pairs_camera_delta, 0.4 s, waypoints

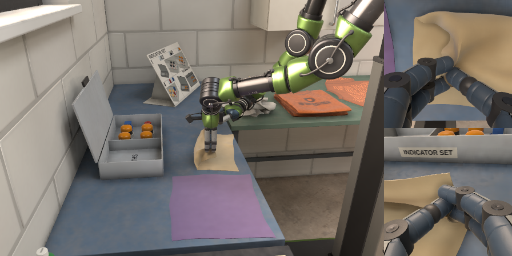R 71 -27 1361, -91 39 -16, -32 -39 86, 0, tips 0 -2 145, 12 -1 146, -12 6 147. L 64 69 1144, 1 92 40, 1 -40 92, 0, tips 0 7 146, 12 -3 147, -12 -3 147. Base. Camera 594, -1 -91 -41

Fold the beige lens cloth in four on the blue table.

R: position x=+26 y=+13 z=+3 rotation rx=-0.8 ry=+1.2 rz=+1.9 grip=+1 thumb thumb_x=+0 thumb_y=+25 thumb_z=-16 index index_x=+0 index_y=-19 index_z=-12 middle middle_x=+0 middle_y=-23 middle_z=-12 | L: position x=+24 y=+14 z=+4 grip=+1 thumb thumb_x=+0 thumb_y=-27 thumb_z=-17 index index_x=+0 index_y=+22 index_z=-13 middle middle_x=+0 middle_y=+22 middle_z=-13 | base forward=+0 left=+0 turn_left=+0.0
